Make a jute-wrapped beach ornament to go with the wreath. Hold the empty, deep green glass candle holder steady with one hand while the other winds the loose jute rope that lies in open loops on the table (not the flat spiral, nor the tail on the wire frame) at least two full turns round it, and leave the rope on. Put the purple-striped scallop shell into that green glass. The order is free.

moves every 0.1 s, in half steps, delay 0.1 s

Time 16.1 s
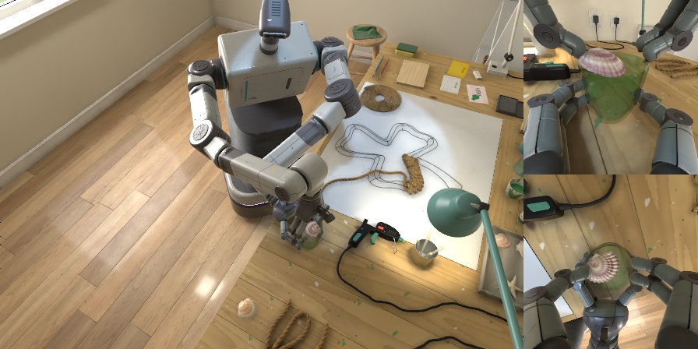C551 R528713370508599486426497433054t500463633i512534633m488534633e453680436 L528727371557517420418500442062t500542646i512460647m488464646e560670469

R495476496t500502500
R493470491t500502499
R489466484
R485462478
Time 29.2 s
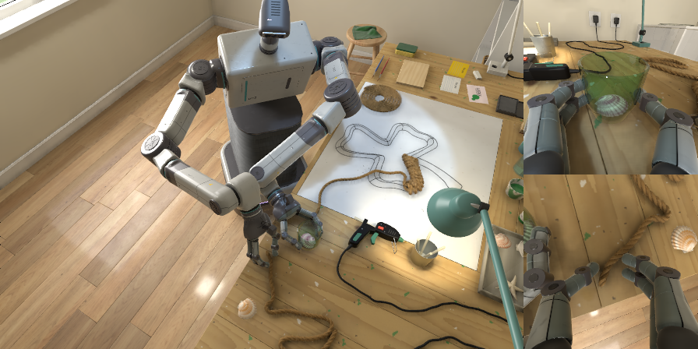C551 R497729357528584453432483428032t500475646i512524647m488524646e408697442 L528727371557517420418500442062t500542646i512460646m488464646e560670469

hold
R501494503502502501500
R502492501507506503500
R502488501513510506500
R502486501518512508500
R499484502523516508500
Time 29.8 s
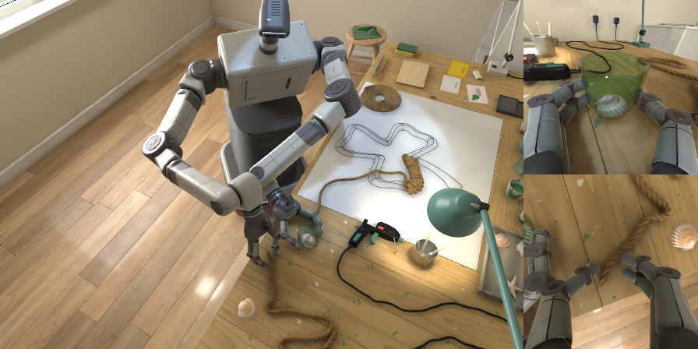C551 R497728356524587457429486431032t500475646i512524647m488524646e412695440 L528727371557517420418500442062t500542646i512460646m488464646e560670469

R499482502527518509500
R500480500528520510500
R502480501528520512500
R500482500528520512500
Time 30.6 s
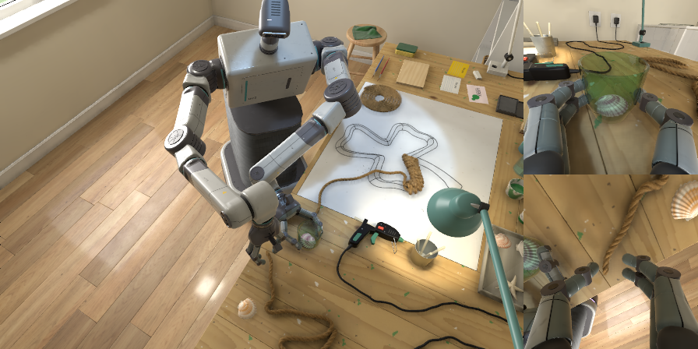C551 R496722357504599490414499448032t500475646i512524647m488524646e437682435 L528727371557517420418500442062t500542646i512460646m488464646e560670469

R501488503515510506500
R498492504509522504500
R500494504504542502500
R499496506500570500500
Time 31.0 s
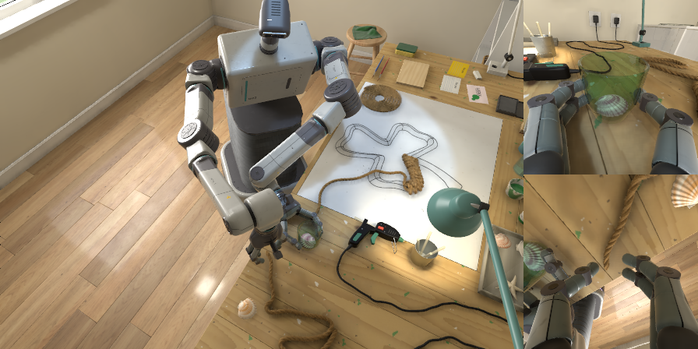C551 R496721356500600500408500460032t500475646i512524647m488524646e445678435 L528727371557517420418500442062t500542646i512461646m488464646e560670469

R499496506500594500500
R500496504499610502500
R500496504499616502500
R502496505500616500500
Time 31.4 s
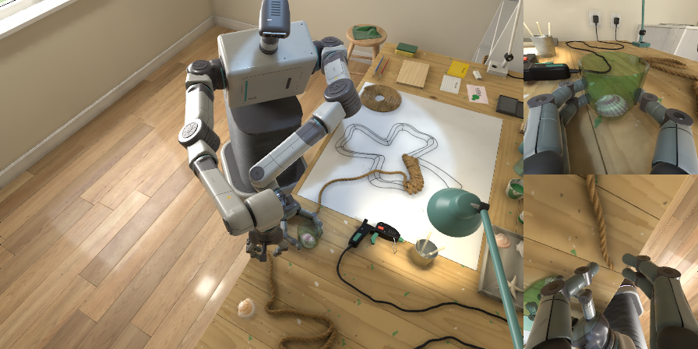C551 R496721356499600500403499525032t500475646i512524647m488524646e445678435 L528727371557517420418500442062t500542646i512460646m488464646e560670469

R499498506500616500500
R500498504500614500500
R500496504500616500500
R500496504500616500500
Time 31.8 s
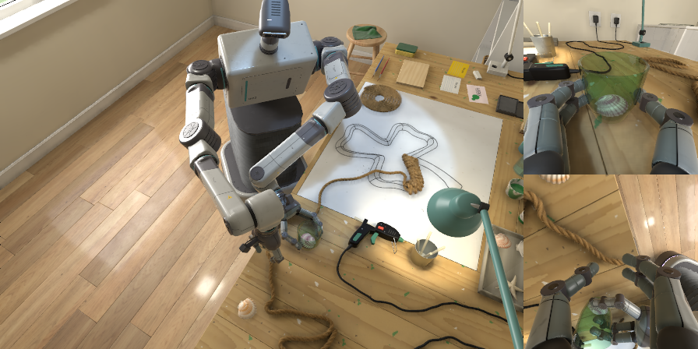C551 R496721356500600501451499587032t500475646i512524647m488524646e446678435 L528727371557517420418500442062t500542646i512460646m488464646e560670469

R501496507499618502500
R501496507499616502500
R499496506500616500500
R498496506500614500500
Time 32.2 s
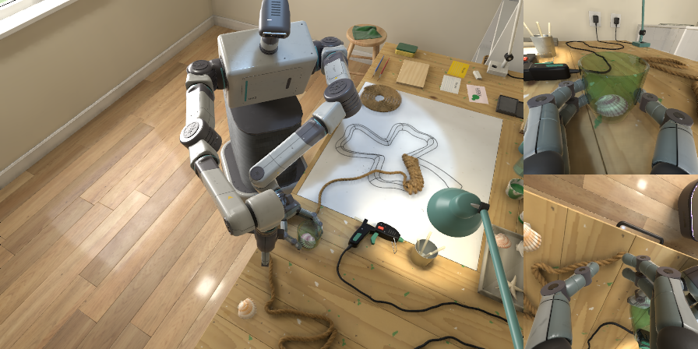C551 R496721356499600501530500595032t500475646i512524647m488524646e446678435 L528727371557517420418500442062t500542646i512460646m488464646e560670469

R499498506500616500500
R502496505500610500500e518506503
R500496504500600500500
R500498504500572500500
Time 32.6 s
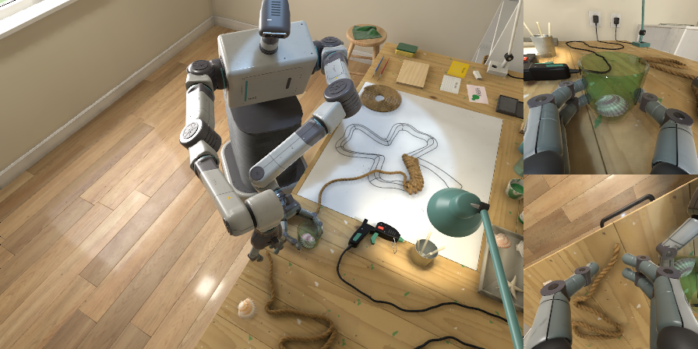C551 R496721356501600501589499546032t500475646i512524647m488524646e446679435 L528727371557517420418500442062t500542646i512460646m488464646e560670469

R499496506499538502500
R499496506
hold
hold
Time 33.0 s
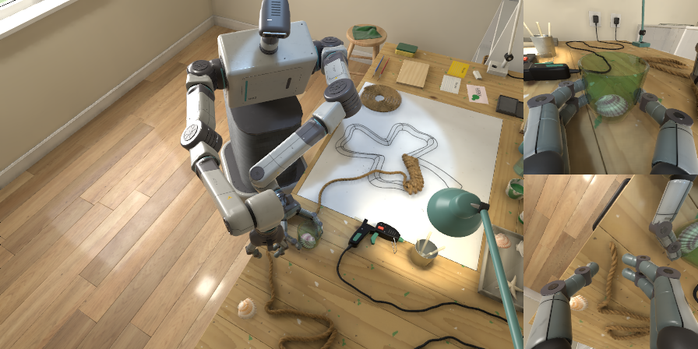C551 R496721357500600501597500523032t500475646i512524647m488524646e446679435 L528727371557517420418500442062t500542646i512460646m488464646e560670469

R503512503498504499500
R507528503498508499500
R507534505500508500500
R505526504
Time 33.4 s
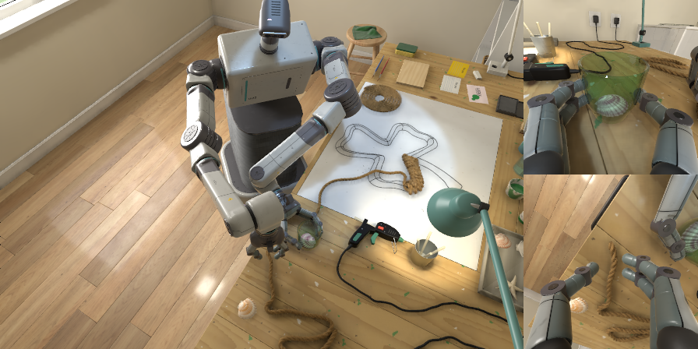C551 R497725356500600500598500519032t500475646i512524647m488524646e446682435 L528727371557517420418500442062t500542646i512460646m488464646e560670469

R502518505500502500500
R500516504
R500508504
hold
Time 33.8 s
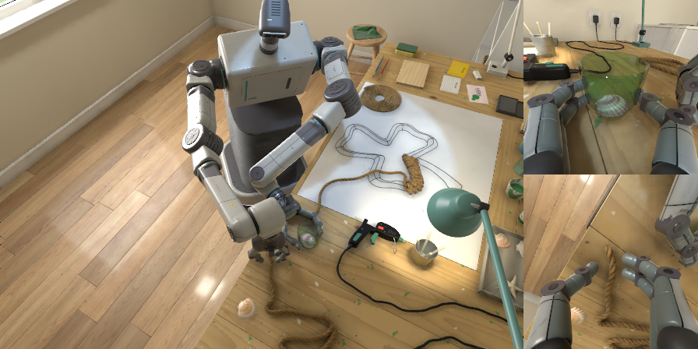C551 R497730356500600501598500518032t500475646i512524647m488524646e446684435 L528727371557517420418500442062t500542646i512460646m488464646e560670469

hold
hold
Rt500505500i500495500m500496500
hold
Rt500505500i500495500m500496500
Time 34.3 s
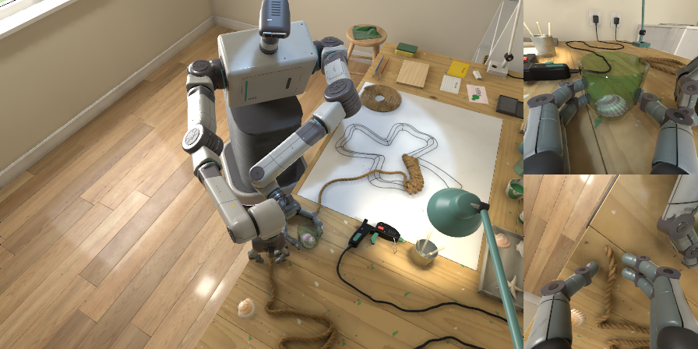C551 R497730356500600501598500518028t500477646i512522647m488522646e446684435 L528727371557517420418500442062t500542646i512460646m488464646e560670469

Rt500505500i500495500m500496500
Rt500505500i500495500m500496500
Rt500505500i500495500m500496500
Rt500505500i500495500m500496500
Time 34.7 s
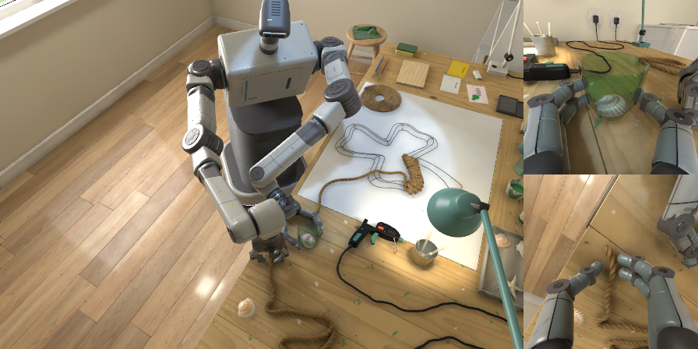C551 R497730356500600501598500518017t500483646i512516647m488518646e446684435 L528727371557517420418500442062t500542646i512460646m488464646e560670469

Rt500505500i500495500m500496500
Rt500505500i500495500m500496500
Rt500505500i500495500m500495500
Rt500505500i500494500m500495500
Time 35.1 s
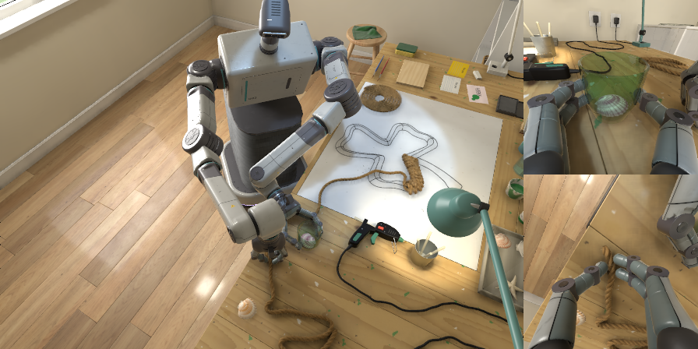C551 R497730356500600501598500518007t500488646i512511647m488513646e446684435 L528727371557517420418500442062t500542646i512460646m488464646e560670469

Rt500506499i500494499m500495500
Rt500502499i500492499m500494500
Ri500497499m500494500
Rm500493499
Rm500492499
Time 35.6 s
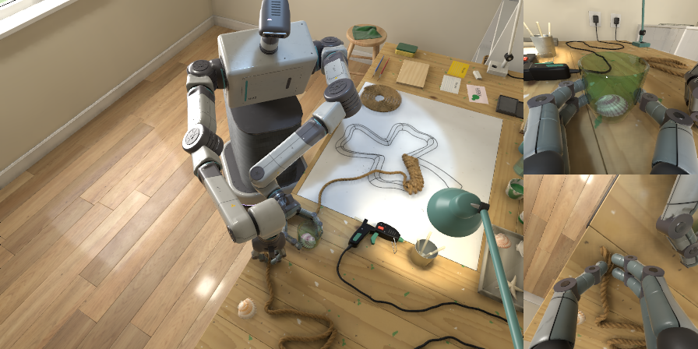C551 R497730356500600501598500518005t500487647i512509648m488508648e446683435 L528727371557517420418500442062t500542646i512461646m488464646e560670469

Rt500504498i500496498m500497498
Rt500508497i500493498m500495498
Rm500495497
Rt500509497i500493498
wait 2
R499490506498490499500
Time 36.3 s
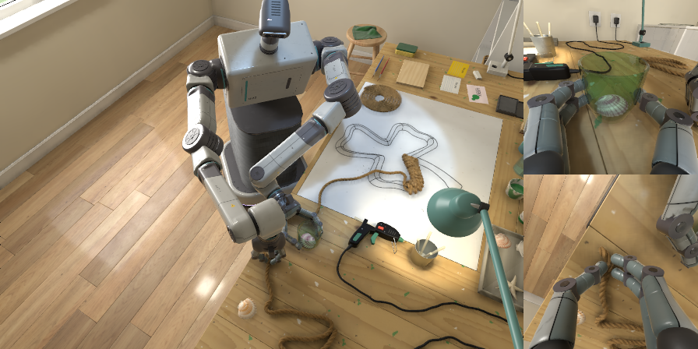C551 R497730356500600501598500518004t500487647i512508648m488508647e446683435 L528727371557517420418500442062t500542646i512460646m488464646e560670469

R501482507498480499500
R502470505496470498500i500494497
R504462506494464499500
R503458508494460499500
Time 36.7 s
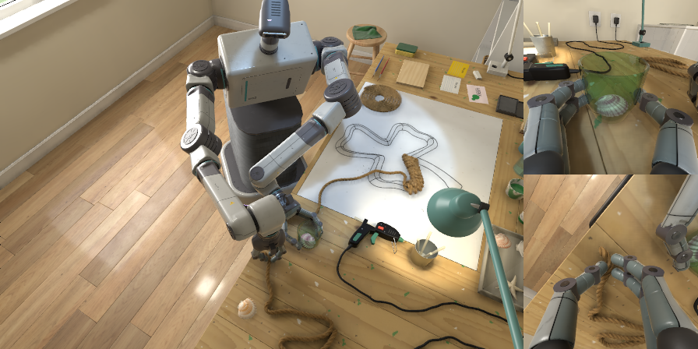C551 R498725356501600498593500536004t500487647i512509648m488508647e444682435 L528727371557517420418500442062t500542646i512460646m488464646e560670469

R503458508496460498500
R504456506496460498500
R504454506494460499500
R504454506494460499500
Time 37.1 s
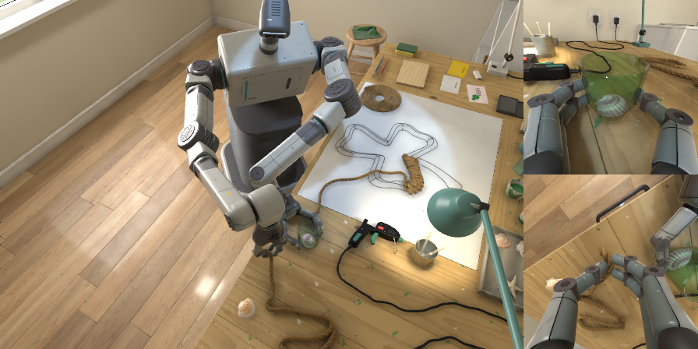C551 R498717357503600495579501561004t500487647i512509648m488508647e443679435 L528727371557517420418500442062t500542646i512461646m488464646e560670469

R504452506491460501500
R506450507489462500500
R506448507488462502500
R505446504487462501500
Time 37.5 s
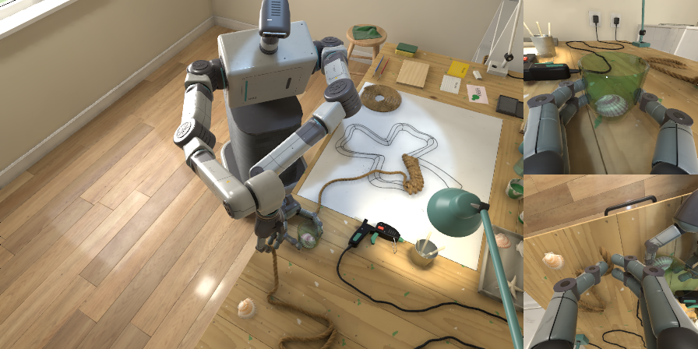C551 R499708357505599489559506580004t500487647i512509648m488508647e440676435 L528727371557517420418500442062t500542646i512460646m488464646e560670469

R507446505487462501500
R507444505487462501500
R507442505487462501500
R507440505487462501500
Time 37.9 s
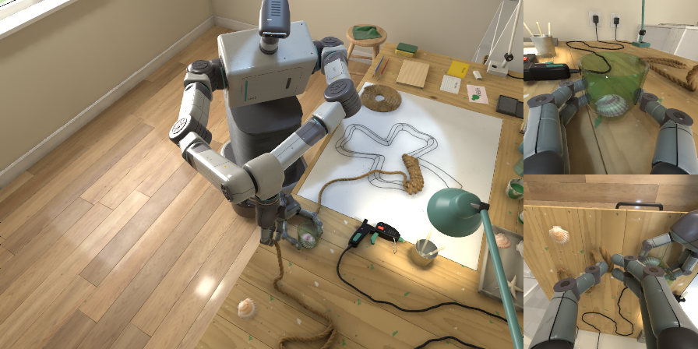C551 R501697357508598481535515592004t500487647i512509648m488508647e438672435 L528727371557517420418500442062t500542646i512461646m488464646e560670469

R507440505488462502500
R509440504487462501500
R509436504487462501500
R507438505484464502500
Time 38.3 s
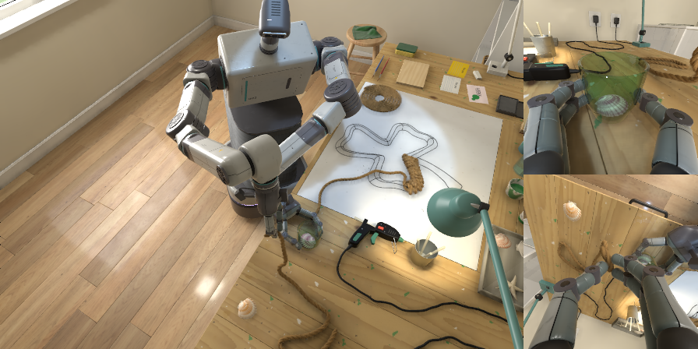C551 R502685357513596476510523597004t500487647i512509648m488508647e437668435 L528727371557517420418500442062t500542646i512461646m488464646e560670469

R507432505481466503500
R507432505476468505500
R509428504473470506500
R508430506473470506500
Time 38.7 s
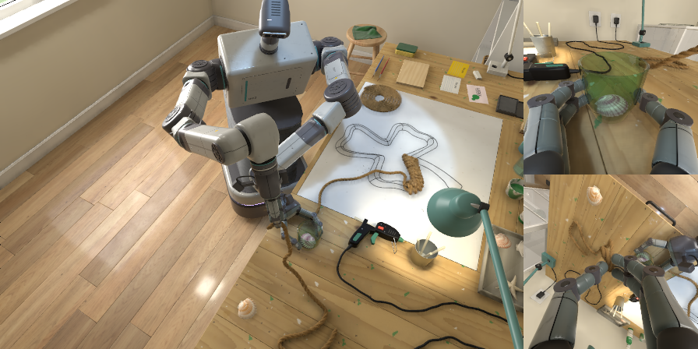C551 R503672357517592464486538591004t500487647i512509648m488508647e435663436 L528727371557517420418500442062t500542646i512460646m488464646e560670469

R509426504474470504500
R509424504472470503500
R509422504472470505500
R508424506473470506500
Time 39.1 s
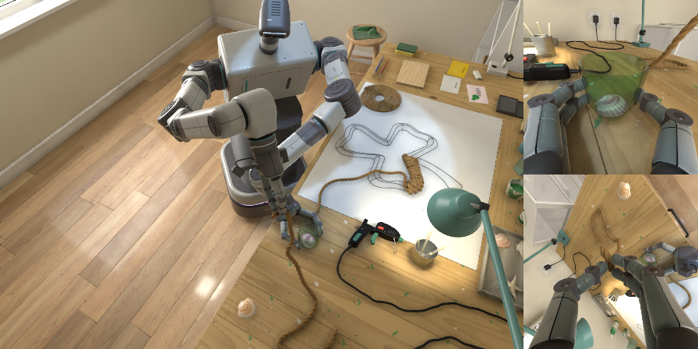C551 R505657357523585452467553578004t500487647i512509648m488508647e433658438 L528727371557517420418500442062t500542646i512460646m488464646e560670469

R509420504473470506500
R507422503474472504500
R508418501472470505500
R508418501470472504500
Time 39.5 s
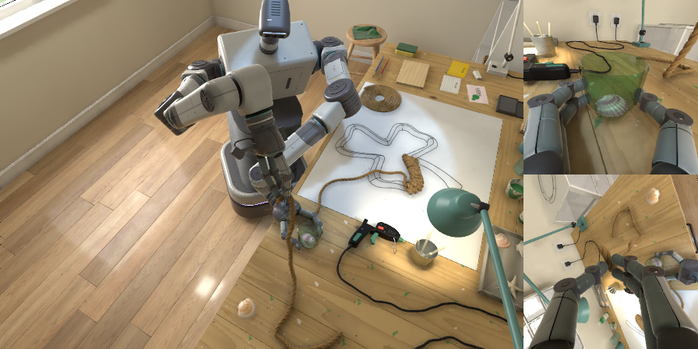C551 R507641356531576443450564558004t500487647i512509648m488508647e432653439 L528727371557517420418500442062t500542646i512460646m488464646e560670469

R510418502467476505500e507488503
R510420502465482505500
R513418501463484506500
R510416502463486506500
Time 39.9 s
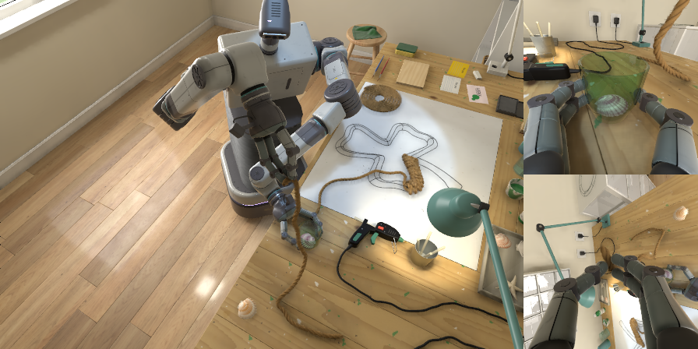C551 R509625356538562431440573533004t500488647i512509648m488508647e431650440 L528727371557517420418500442062t500542646i512461646m488464646e560670469

R510416502463486506500
R511414500461486505500
R512416498461486505500
R512412497461486505500
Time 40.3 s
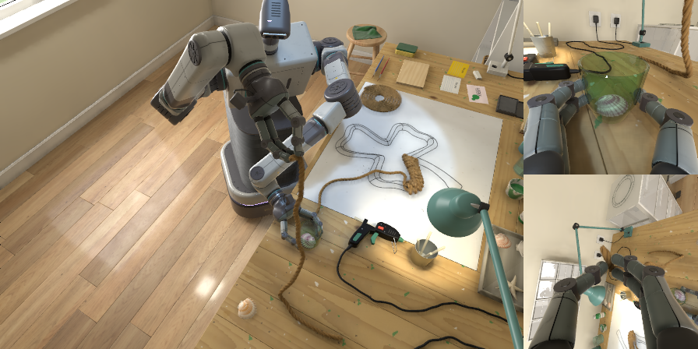C551 R511607355543544421435576507004t500488647i512509648m488508647e431646442 L528727371557517420418500442062t500542646i512461646m488464646e560670469

R512410497463486506500
R512410498462490503500
R513404499459494500500
R512406497459496500500
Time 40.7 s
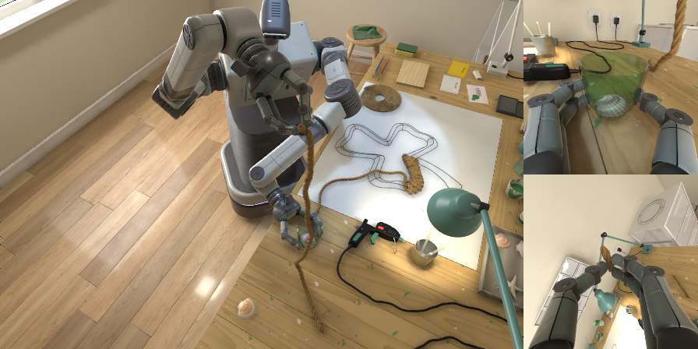C551 R513589353548523415434573482004t500488647i512509647m488508647e433642444 L528727371557517420418500442062t500542646i512461646m488464646e560670469

R513406495459496500500
R512420497466498498500
R510438498475498498500
R506462502486500498500
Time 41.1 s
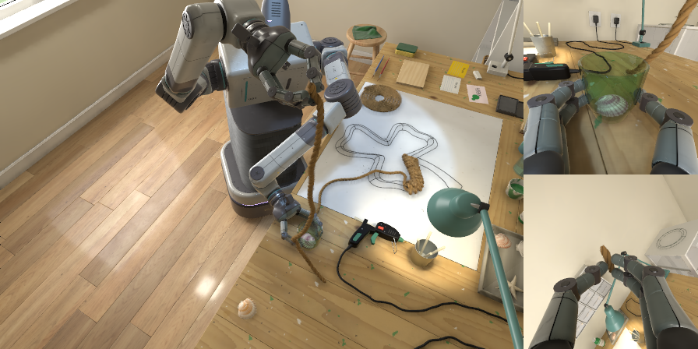C551 R515572351550503413435567464004t500488647i512509647m488508647e437638446 L528727371557517420418500442062t500542646i512461646m488464646e560670469

R503484503494500499500
hold
hold
hold
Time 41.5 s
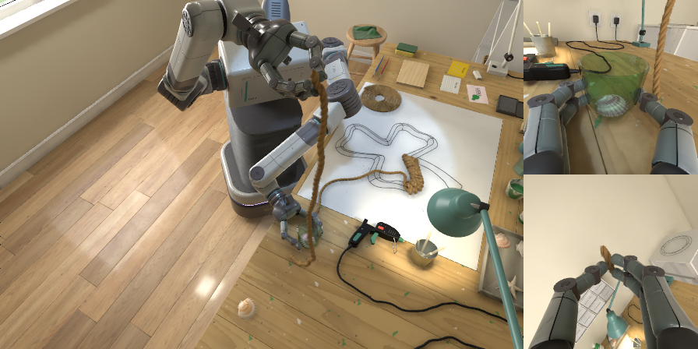C551 R515571351550500413435566462004t500488647i512509647m488508647e437638446 L528727371557517420418500442062t500542646i512461646m488464646e560670469

hold
R503498503
hold
hold
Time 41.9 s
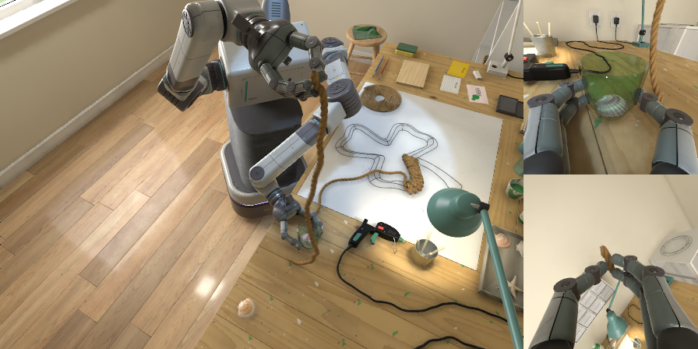C551 R516571351550500413435566462004t500488647i512509647m488508647e437638446 L528727371557517420418500442062t500542646i512461646m488464646e560670469

R502498505
hold
hold
hold
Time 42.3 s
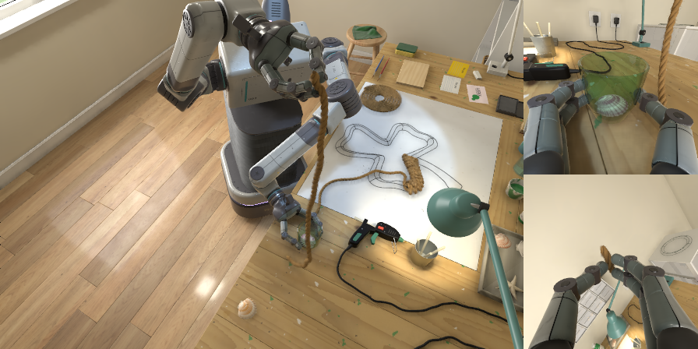C551 R516571351550500413435566462004t500488647i512509647m488508647e437638446 L528727371557517420418500442062t500542646i512461646m488464646e560670469

hold
hold
hold
hold
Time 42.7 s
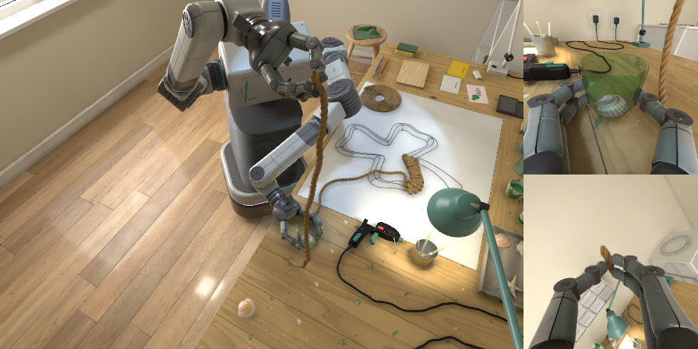C551 R516571351550500413435566462004t500488647i512509647m488508647e437638446 L528727371557517420418500442062t500542646i512461646m488464646e560670469

hold
hold
hold
hold
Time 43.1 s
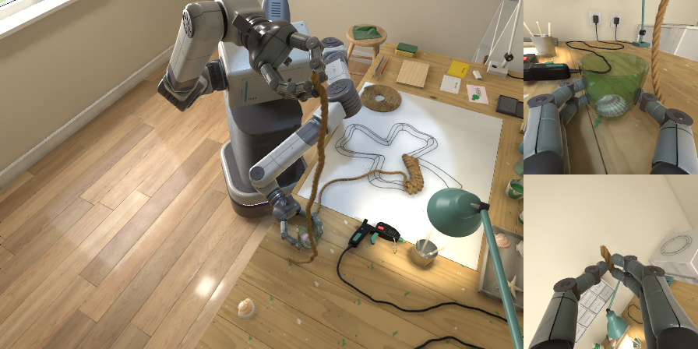C551 R516571351550500413435566462004t500488647i512509647m488508647e437638446 L528727371557517420418500442062t500542646i512461646m488464646e560670469

hold
hold
hold
hold
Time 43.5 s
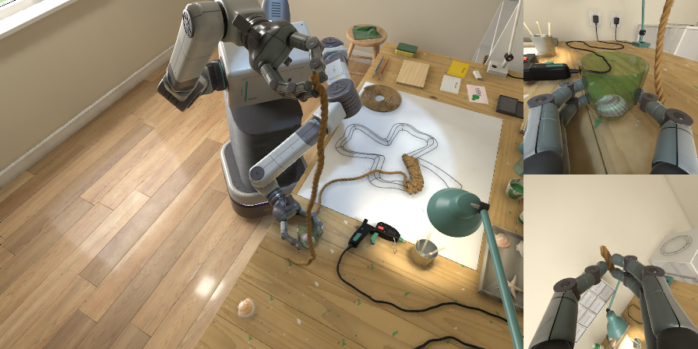C551 R516571351550500413435566462004t500488647i512509647m488508647e437638446 L528727371557517420418500442062t500542646i512461646m488464646e560670469

hold
hold
hold
R506496507498498499500
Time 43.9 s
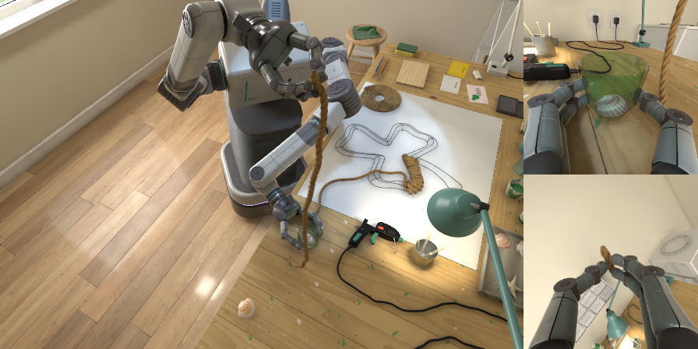C551 R516571351550500413435566462004t500488647i512509647m488508647e437638446 L528727371557517420418500442062t500542646i512461646m488464646e560670469

R519492512494496498500
R538490518489492495500
R558492523485488494500
R570498524485488496500
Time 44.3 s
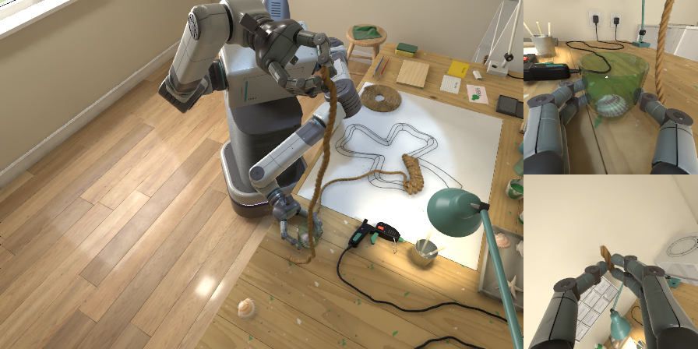C551 R522570354554493416439565455004t500488647i512509647m488508647e439640445 L528727371557517420418500442062t500542646i512461646m488464646e560670469

R576510520491492501500
R576522520498496506500
R563534525504500511500
R551544533508500512500
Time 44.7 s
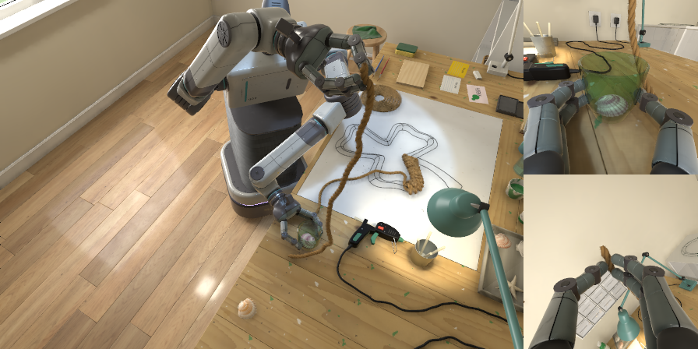C551 R537574357557493418438562451004t500488647i512509647m488508647e445641445 L528727371557517420418500442062t500542646i512461646m488464646e560670469

R533550545508500512500
R519554552510500513500
R503554554510500513500
R497558553512500514500
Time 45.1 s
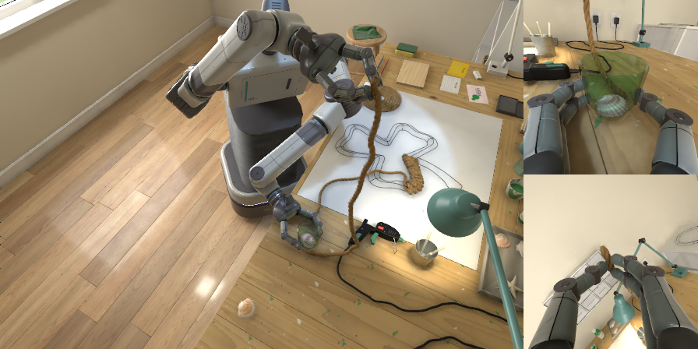C551 R541586366557503418433559455004t500488647i512509647m488508647e441643443 L528727371557517420418500442062t500542646i512461646m488464646e560670469

R486560548511500516500
R478556545511498516500
R467554540507498518500
R456550536504496521500
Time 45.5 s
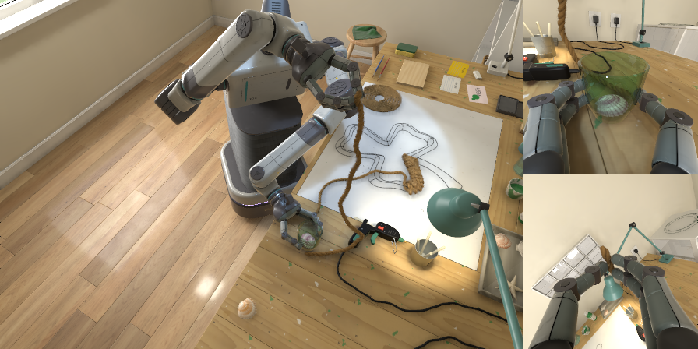C551 R536599375557514419427555458003t500488647i512509647m488508647e431647441 L528727371557517420418500442062t500542646i512461646m488464646e560670469

R449546532501496522500
R443544530499496522500
R441540527499496522500
R435540524499496522500
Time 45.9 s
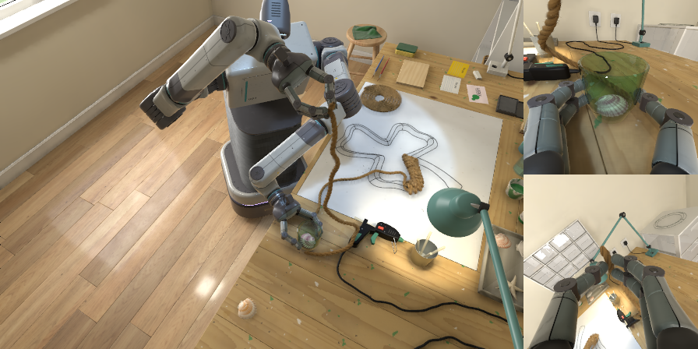C551 R525609380556522420421543456003t500488647i512509647m488508647e419652441 L528727371557517420418500442062t500542646i512461646m488464646e560670469

R430540522499494523500
R427542518499494523500
R426544510498494525500
R428548500500494526500
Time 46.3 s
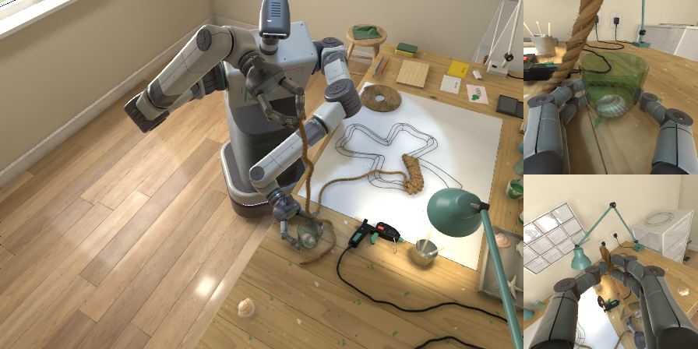C551 R510618384555530422417529453003t500488647i512509647m488508647e405657444 L528727371557517420418500442062t500542646i512461646m488464646e560670469

R428558484505494524500
R432566471509494519500
R439572459513496516500
R443574449513496516500
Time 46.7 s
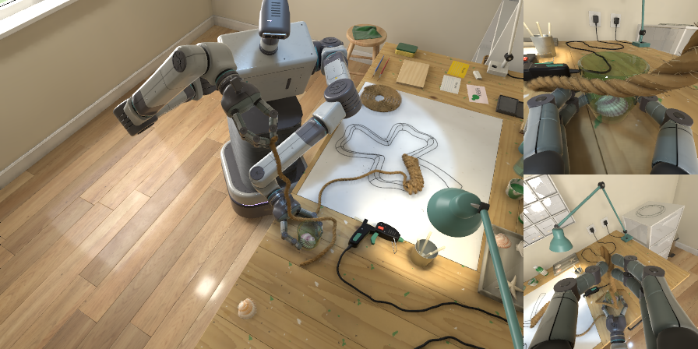C551 R496632378553541426415519450003t500488647i512509647m488508647e395664447 L528727371557517420418500442062t500542646i512461646m488464646e560670469

R445576446513496516500
R447574447513496516500
R449574447513496516500
R447576447513496516500
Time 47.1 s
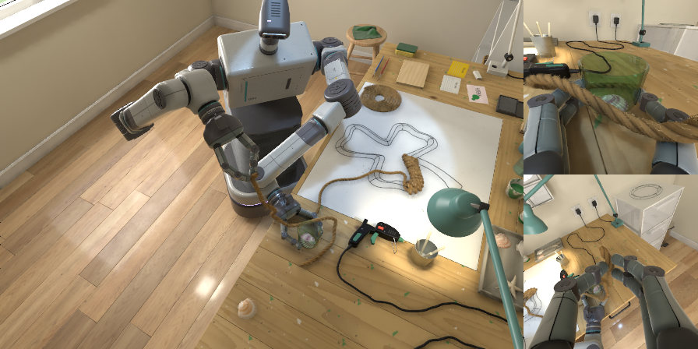C551 R484648366550554432415514449003t500488647i512509647m488508647e391670449 L528727371557517420418500442062t500542646i512461646m488464646e560670469

R447576447510496517500
R447574447510496517500
R444574448513496516500
R441572451513496516500
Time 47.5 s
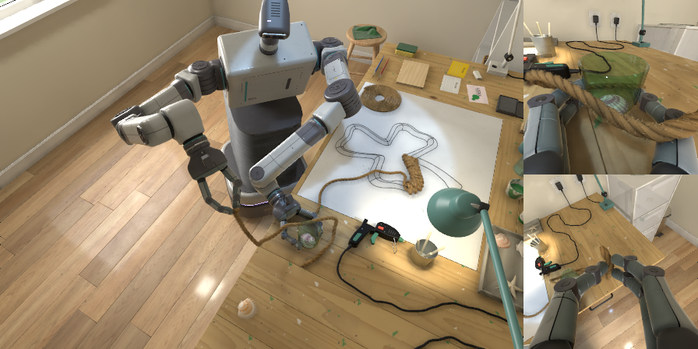C551 R473665355545565438415508448003t500488647i512509647m488508647e390675449 L528727371557517420418500442062t500542646i512461646m488464646e560670469

R436570457511496516500
R430562465507496514500
R422558473505494513500
R421552481503492512500
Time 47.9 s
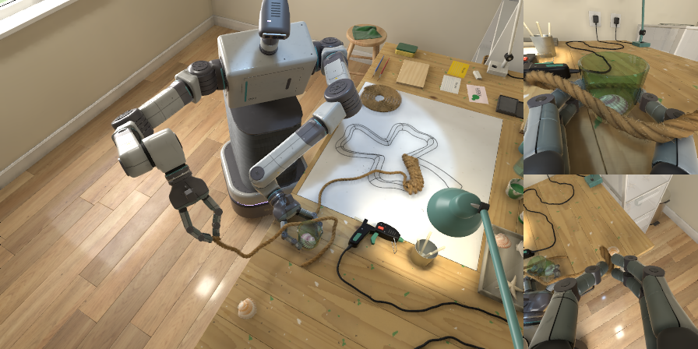C551 R458680347540573444417503445003t500488647i512509647m488508647e388678450 L528727371557517420418500442062t500542646i512461646m488464646e560670469

R418550484502492512500
R415550485502492510500
R415548485502494510500
R415548485504494511500
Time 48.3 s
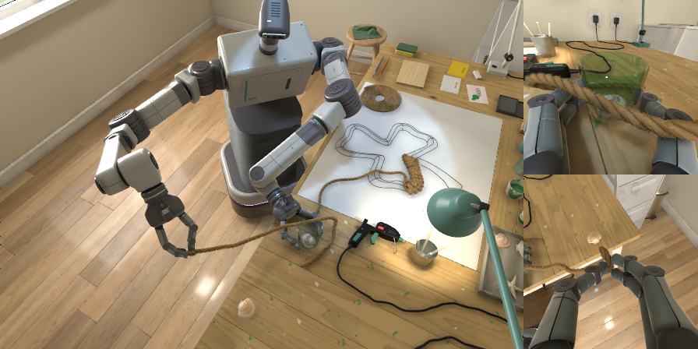C551 R440691343537577448420498440003t500488647i512509647m488507647e383681454 L528727371557517420418500442062t500542646i512461646m488464646e561670469

R419546487504494511500
R426542490502494510500
R440534492501494507500
R457522494502496505500
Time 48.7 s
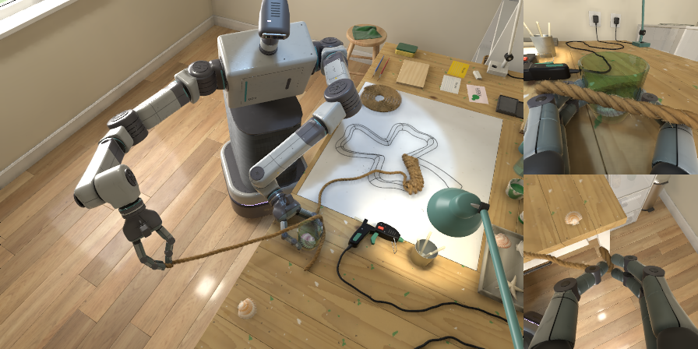C551 R425700340535580451423495437003t500488647i512509647m488507647e381683455 L528727371557517420418500442062t500542646i512461646m488464646e561670469

R479508498500498504500
R495500502
hold
hold
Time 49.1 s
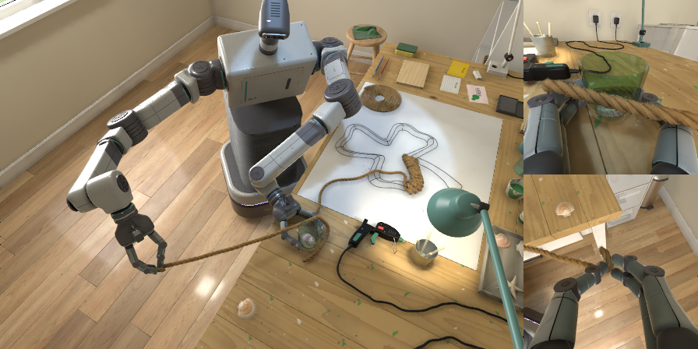C551 R422702340534581452424493436003t500488647i512509647m488507647e381684455 L528727371557517420418500442062t500542646i512461646m488464646e561670469

hold
hold
R502494501
hold
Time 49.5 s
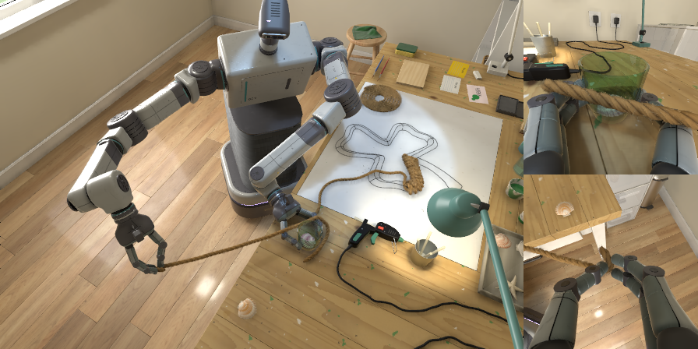C551 R422702339534581452423493436003t500488647i512509647m488507647e381684455 L528727371557517420418500442062t500542646i512461646m488464646e560670469

hold
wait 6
R522502505501500498500
R545508506
R575518508501502498500
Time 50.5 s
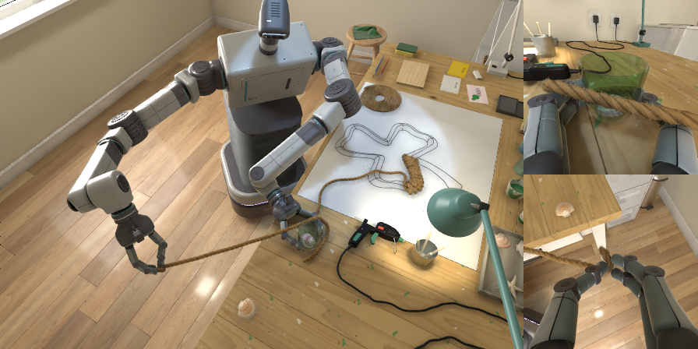C551 R425703340534581452423494436003t500488647i512509647m488507647e382684455 L528727371557517420418500442062t500542646i512461646m488464646e561670469

R593524507e526506481
R605528508501504498500
R612528509501504498500
R611532511501504498500
